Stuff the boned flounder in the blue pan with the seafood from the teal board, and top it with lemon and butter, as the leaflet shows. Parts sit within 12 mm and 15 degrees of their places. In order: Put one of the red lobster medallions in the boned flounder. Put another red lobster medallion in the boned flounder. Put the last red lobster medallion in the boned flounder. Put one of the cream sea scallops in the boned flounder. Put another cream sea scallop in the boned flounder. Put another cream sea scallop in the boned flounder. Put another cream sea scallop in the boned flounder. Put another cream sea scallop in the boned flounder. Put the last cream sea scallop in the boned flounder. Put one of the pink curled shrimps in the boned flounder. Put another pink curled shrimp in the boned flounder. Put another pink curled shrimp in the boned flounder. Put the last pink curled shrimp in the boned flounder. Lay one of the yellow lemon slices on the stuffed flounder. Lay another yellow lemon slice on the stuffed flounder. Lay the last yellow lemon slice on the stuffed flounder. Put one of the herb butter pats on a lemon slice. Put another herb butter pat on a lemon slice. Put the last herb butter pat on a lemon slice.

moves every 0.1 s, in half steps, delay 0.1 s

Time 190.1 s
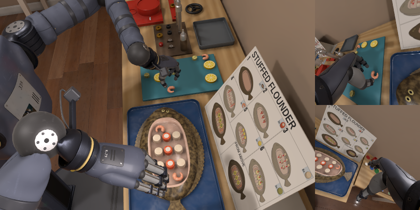C551 R473629306500600500600500501096t515488623i521606624m504606625r487607622l472604602e413614241 L490689428500600500424500435023t515479624i515427626m506456574r490460566l479461559e436623483

L502542501t500502500
L500536500
L498526499
L498518499
L500508500
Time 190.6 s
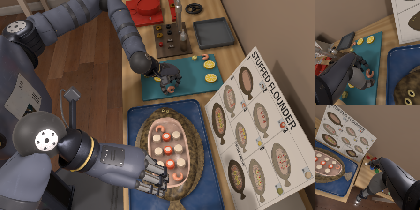C551 R473629306500600500600500501096t515488623i521606624m504606625r487607622l472604602e413614241 L490699428500600500423500436027t515482624i515424626m506456574r490460566l479461559e437628482

hold
hold
Lt500495500i500506500
hold
Lt500495500i500506500
Lt500496500i500506500
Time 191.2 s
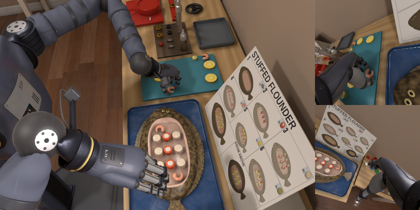C551 R473628306500600500600500501096t515488623i521606624m504606625r487607622l472604602e413614241 L490699428500600500423500436021t515478624i515429626m506456574r490460566l479461559e437629482

Lt500496500i500506500
Lt500499500i500503499
Lt500495499i500506498m500500499r500500499l500500499
Lt500490498i501510497m500500497r500500497l501500497
Lt501488497i502511497
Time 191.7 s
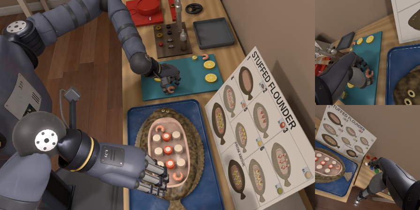C551 R473629306500600500600500501096t515488623i521606624m504606625r487607622l472604602e413614241 L490699428500600500423500436018t515477624i515432625m506456573r490460566l478461559e437629482

Lm500500497r500500497l501499497
L500496500t501488497i501511497m500500497r500500497
L500488500m500500497r500500497l500500498
L501476498500508500500m500500497r500500497l500500498
L499464496500520500500e489476516
